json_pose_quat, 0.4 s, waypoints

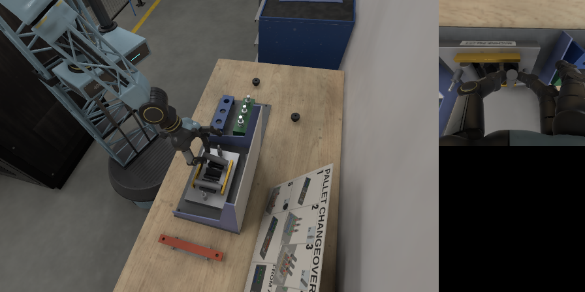R 668 -13 89, 35 19 -92, -34 94 6, 17, tips 0 -22 175, 30 95 176, 0 19 177, -30 94 176. Camera 1067 -305 849, -41 38 -83, 79 61 -11
{"arm": {"position": [0.668, -0.013, 0.089], "rotation": [0.190, -0.165, 0.966, 0.065], "gripper": 0.017, "thumb": [0.000, -0.022, 0.175], "index": [0.030, 0.095, 0.176], "middle": [0.000, 0.019, 0.177], "ring": [-0.030, 0.094, 0.176]}}

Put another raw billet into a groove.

{"arm": {"position": [0.671, -0.012, 0.076], "rotation": [0.222, -0.164, 0.959, 0.071], "gripper": 0.002, "thumb": [0.000, -0.001, 0.165], "index": [0.030, 0.094, 0.176], "middle": [0.000, -0.015, 0.160]}}
